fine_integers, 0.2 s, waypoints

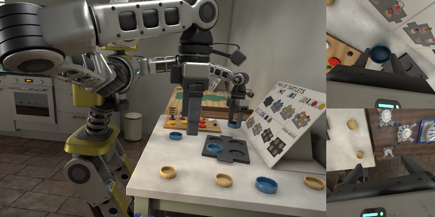R 276 -408 231, 0 0 -100, 0 -100 0, 110. L 568 119 65, 0 0 -100, 26 -97 0, 59. Base. Camera 219 -833 362, 0 97 -25, 100 1 5
27635,-40769,23095,31414,5,0,11000,56830,11924,6496,31118,4086,9,5877,0,0,0

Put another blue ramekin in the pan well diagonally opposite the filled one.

27637,-40775,23089,31418,7,-2,11000,55564,7082,6325,31118,4086,-3,5604,6,-1,0
